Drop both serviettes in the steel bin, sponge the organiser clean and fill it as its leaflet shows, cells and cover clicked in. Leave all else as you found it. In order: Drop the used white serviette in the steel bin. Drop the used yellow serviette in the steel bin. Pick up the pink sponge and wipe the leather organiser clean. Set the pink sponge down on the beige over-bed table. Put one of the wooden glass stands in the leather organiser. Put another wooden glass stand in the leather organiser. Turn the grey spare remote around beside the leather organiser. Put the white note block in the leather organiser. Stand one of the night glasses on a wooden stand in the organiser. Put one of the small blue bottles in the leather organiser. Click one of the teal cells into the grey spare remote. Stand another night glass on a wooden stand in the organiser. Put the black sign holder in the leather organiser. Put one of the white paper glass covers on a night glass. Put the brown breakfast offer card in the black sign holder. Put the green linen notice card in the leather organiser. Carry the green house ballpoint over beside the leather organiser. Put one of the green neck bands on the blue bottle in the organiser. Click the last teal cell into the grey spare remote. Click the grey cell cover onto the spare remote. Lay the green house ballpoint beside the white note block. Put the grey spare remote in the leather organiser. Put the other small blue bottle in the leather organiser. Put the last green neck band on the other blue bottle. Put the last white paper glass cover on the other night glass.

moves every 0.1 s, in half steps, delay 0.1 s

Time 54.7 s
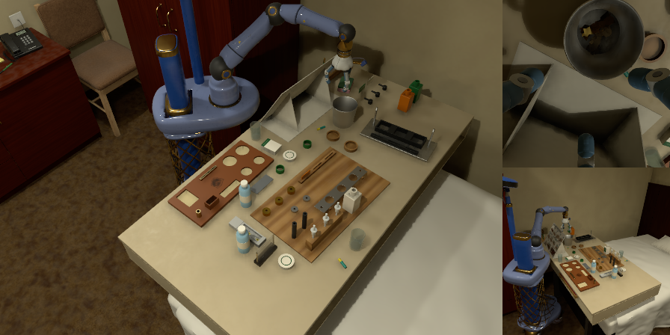C548 R583813654500600500435500424087t500448647i544525647m456525646e513750693

R476430539501432502500
R480434539500432500500
R480442539500432500500
R482452538501432502500
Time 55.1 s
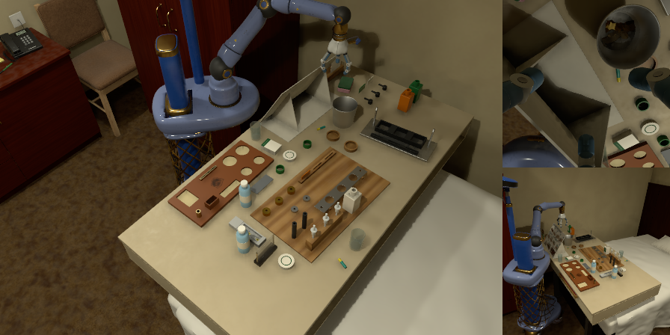C548 R579799663501600500481500402087t500448647i545526647m455526646e504741694

R486466537501430502500
R487478536500430500500
R489490535500432500500
R492496536501432502500e486492504
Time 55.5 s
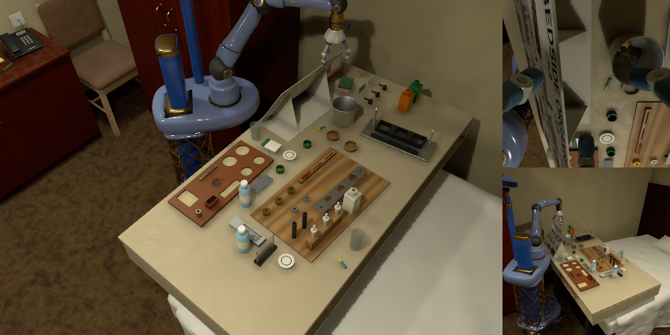C548 R576792671500600499532499405087t500448647i545526647m455526646e498735693

R494500535501432502500e489494505
R494500535502430499500e487492501
R495500535502432499500
R500500535500432500500
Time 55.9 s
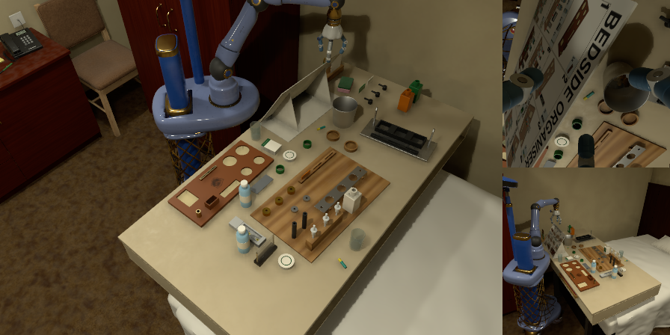C548 R574792678500600500575500434087t500448647i545526647m455526646e495733694

R504498535500432500500
R504498533500432500500
R505500533503432501500
R507500532503432501500
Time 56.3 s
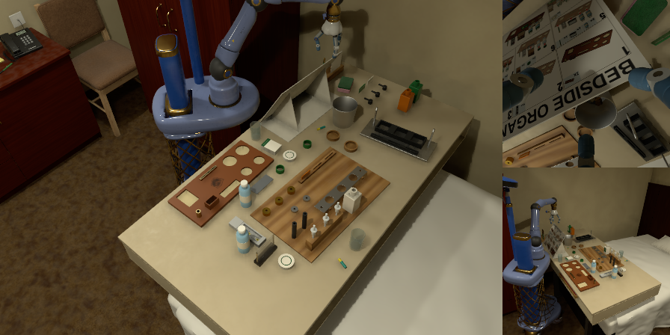C548 R575792686500600499598500479087t500448647i545526647m455526646e494733693

R512500532502430499500
R513500534500430500500
R514500533500432500500
R516500532502432499500
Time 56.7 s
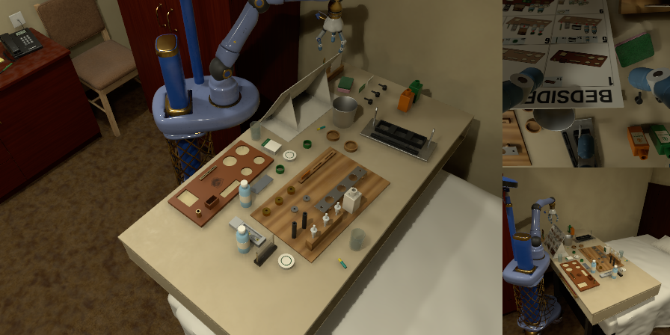C548 R577792693499600499595501531087t500448647i545526647m455526646e496734693

R517500530502430499500
R520500531502430499500e523520507
R524500531502432499500
R525502533500432500500
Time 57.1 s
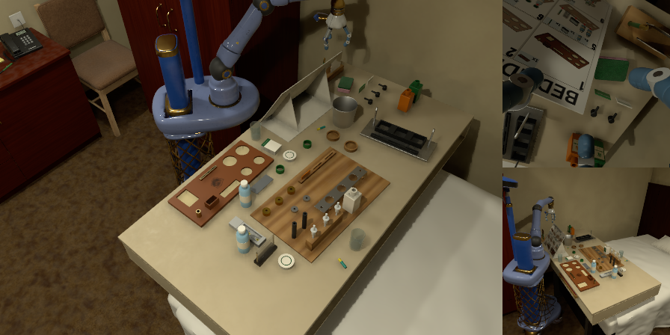C548 R582792700500600500568500574087t500448647i545526647m455526646e500737693

R528502529500430500500
R530506528502432499500
R532520528502432499500
R532534529502432499500
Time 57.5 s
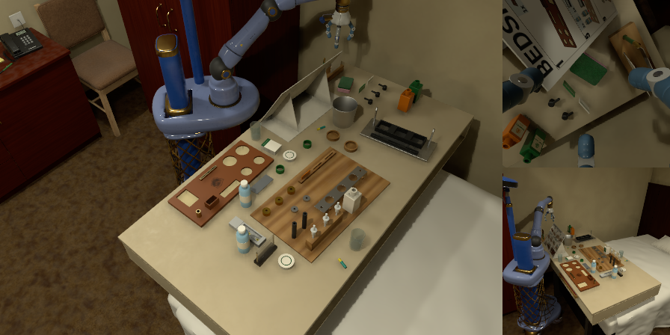C548 R588793706499600500522501597087t500448647i545526647m455526646e508745694

R534556527502436499500
R534576527501438497500
R535596524501442497500
R534610522502446499500
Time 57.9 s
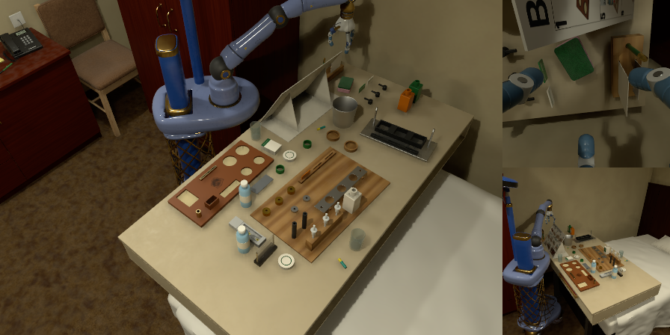C548 R595807712500600499474501597087t500448647i545526647m455526646e516754695

R530618520502452499500
R524618516501462497500
R518608512501472497500
R500500500500500500500
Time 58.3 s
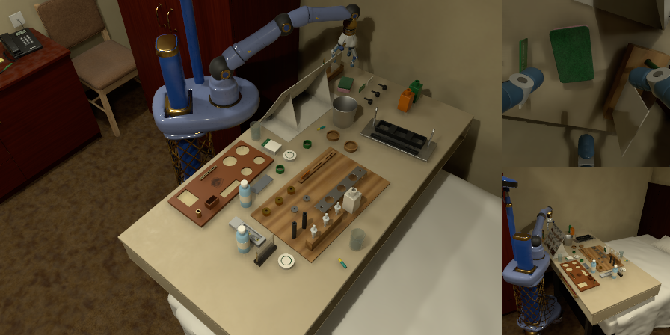C548 R600827716499600499447501585087t500448647i545526647m455526646e522765696

hold
hold
R500498500
hold
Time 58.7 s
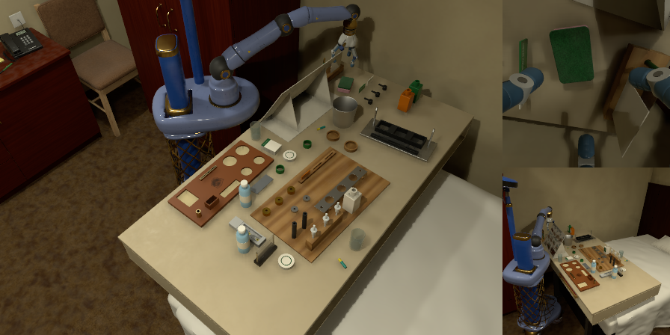C548 R600828716499600499447500585087t500448647i545526647m455526646e522765697

hold
R502500499
R505500502500496500500
R512500503502492499500
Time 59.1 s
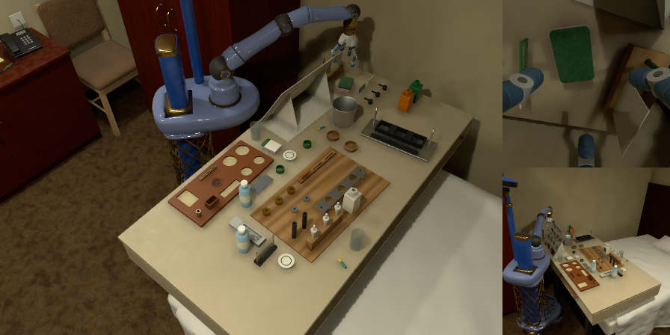C548 R601828715499600499447500585087t500448647i545526647m455526646e522765696

R520498506502488499500
R520504506502488499500
R518512505502490499500
R511522504502492499500
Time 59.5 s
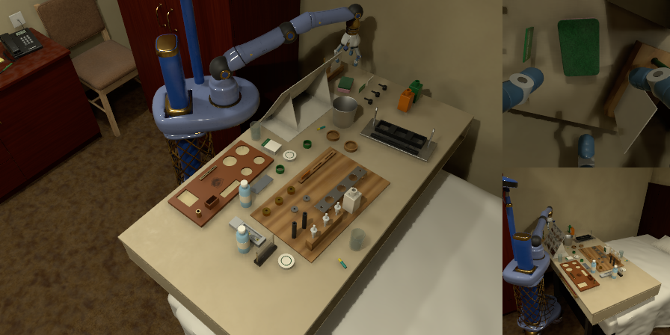C548 R604828717500600500440500580087t500448647i545526647m455526646e526774695

R506534504
R500540504
R496544502
R493540499
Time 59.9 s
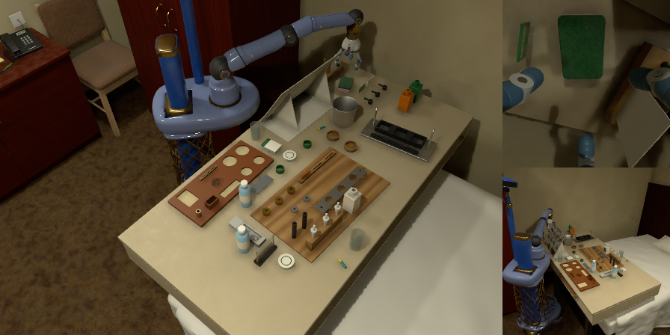C548 R605836718500600500438499578087t500448647i545526647m455526646e527778696

R489538500
R489528500
R491518500
R496510500
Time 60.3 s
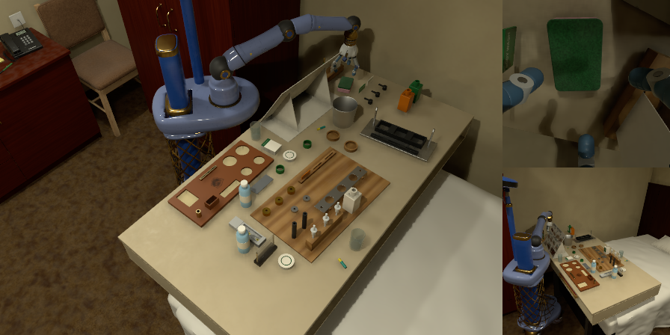C548 R603843717500600501438499578087t500448647i545526647m455526646e525773697

hold
hold
hold
R504504494500498500500
R506510489
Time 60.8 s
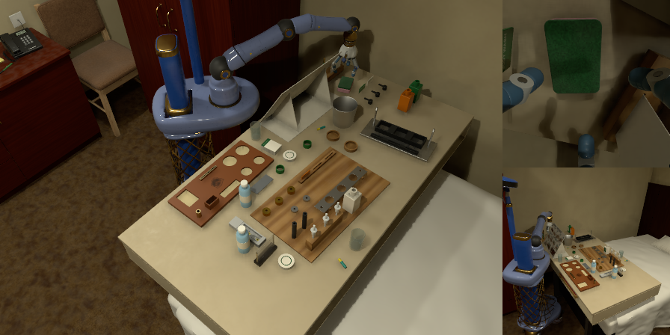C548 R603844718500600501438500578087t500448647i545526647m455526646e525772697

R508524483500498500500
R509536485
R507548491499498498500
R504554494
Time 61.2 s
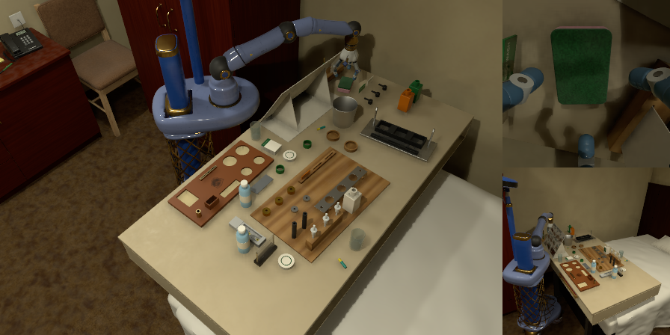C548 R604849715500600500437499577087t500448647i545526647m455526646e526775696

R501550497
R499542498
R500526500
R500514500
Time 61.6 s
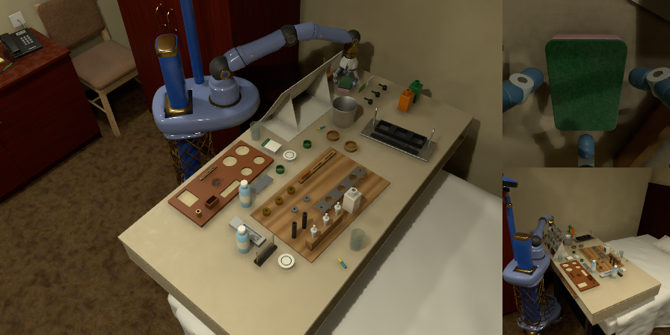C548 R605860714500600500436500577087t500448647i545526647m455526646e527779696

hold
hold
hold
hold
hold
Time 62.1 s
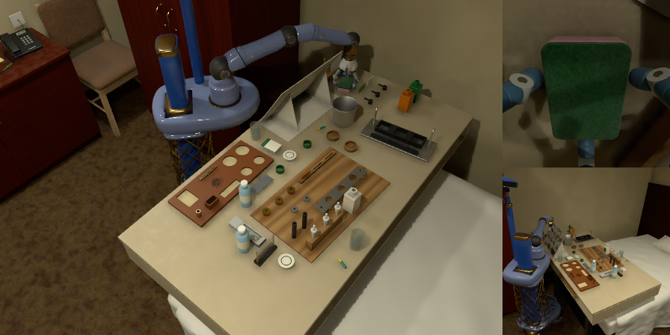C548 R605862714501600500436500577087t500448647i545526647m455526646e527780696

R500500500
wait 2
Rt500505500i495497500m505497500
Rt500511500i490495500m510494500
Rt500512500i490494500m511494500
Rt500512500i490494500m510494500
Rt500503499i496497499m504498499
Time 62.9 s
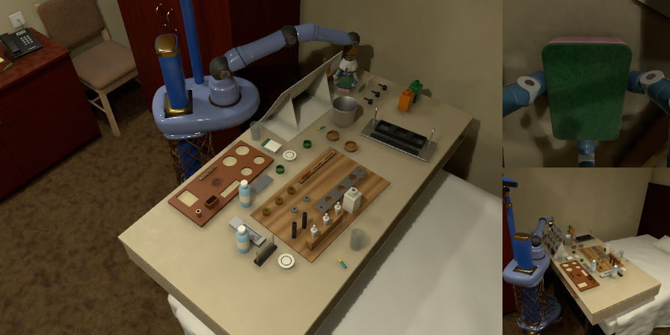C548 R605862714501600500436500577072t500456647i538522647m462522647e527780696

Rt500510497i487493497m512493497
Rt500516496i480488494m520489494
Rt500518495i479487493m521488493
Rt500516496i481489494m518489494
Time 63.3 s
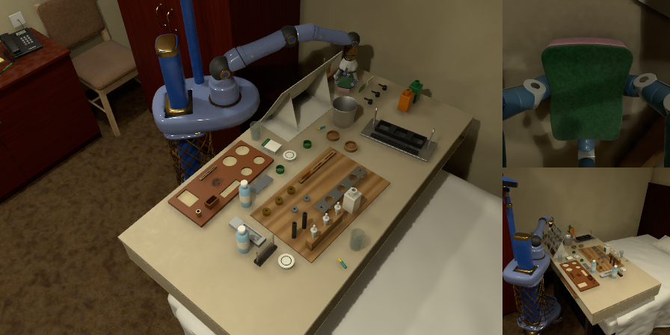C548 R605862714501600500436500577056t500463646i531518646m469518645e527780696

Rt500514496i483490494m516491495
Rt500512497i486492495m513493496
Rt500509498i490494497m509495498
Rt500505499i494496499m505497499
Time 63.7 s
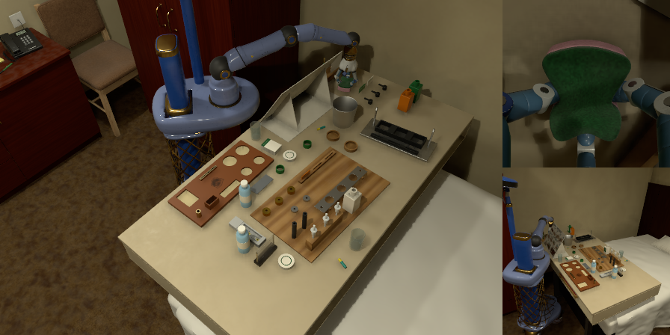C548 R605862714501600500436500577039t500471645i523514644m477513644e527780696

R501496502t500503500i497498500m502499500
R502490504t500502500i498499500m501499500
R502480505t500502500i498499500m501499500
R504466509m502499500
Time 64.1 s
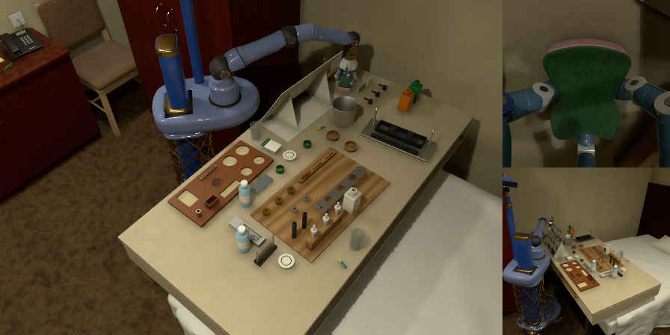C548 R605861714500600500436500577046t500469646i527516646m473515646e528780696

R500452515t500503499i497498499
R497438523t500503499m503499499
R491430530501502502500i497497499
R485426535501506502500
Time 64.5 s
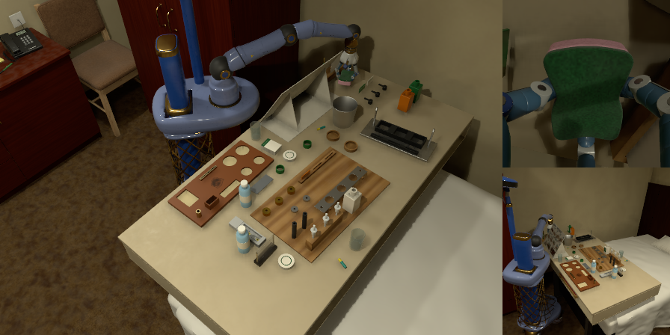C548 R605851718501600500436500577053t500466647i530518647m470517647e527778697

R480426530499514503500t500503500i496497499m504498499
R480426524499524503500i495497499
R479428516501538502500t500505499i494496498m505497499
R478428510500554500500
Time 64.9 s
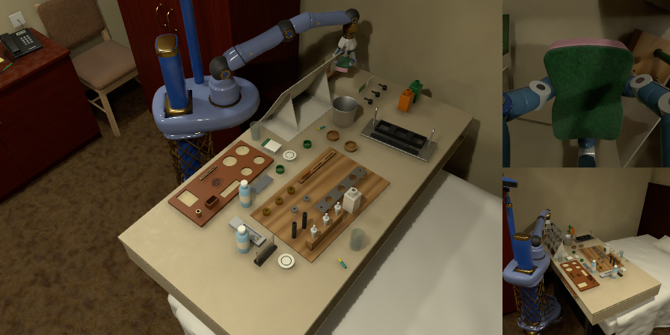C548 R602836724500600500445500583055t500465648i531519648m469518647e524774699

R477428503498562501500
R478428501499566503500t500505499i495497499
R477430497499564503500
R473432492499558503500
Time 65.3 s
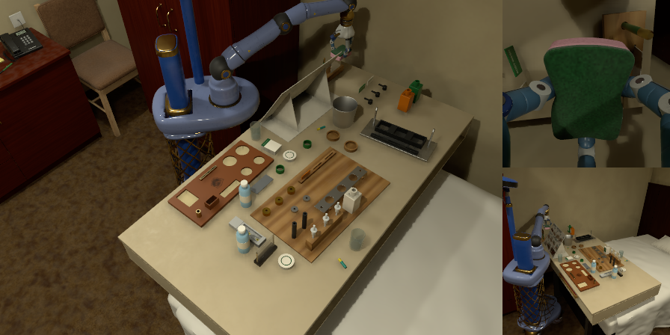C548 R597820726500600500486500599055t500465647i531518647m469518647e520765700

R463434486500542500500e460436502
R448440475e436410499
R431448458500496500500
R418454442499480503500t500504499m505497499
